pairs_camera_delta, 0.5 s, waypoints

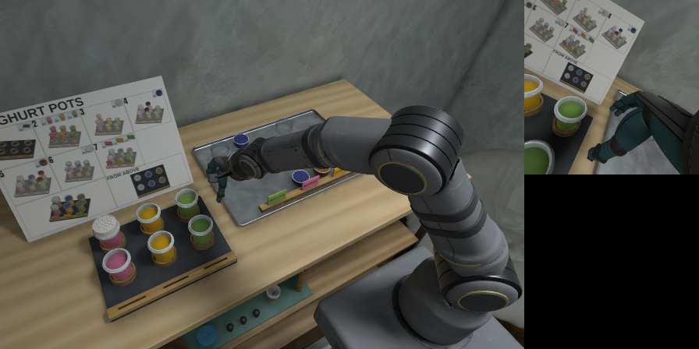R -116 28 832, -33 71 62, -35 -70 62, 69, tips 13 -1 104, 18 80 105, 3 80 105. Base. Camera 738, 5 -68 -73

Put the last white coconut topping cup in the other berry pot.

position x=+171 y=-46 z=+73 rotation rx=+1.7 ry=+10.6 rz=+0.7 grip=+1 thumb thumb_x=+0 thumb_y=+0 thumb_z=+0 index index_x=+0 index_y=+0 index_z=+0 middle middle_x=+0 middle_y=+0 middle_z=+0 | base forward=+0 left=+0 turn_left=+0.0
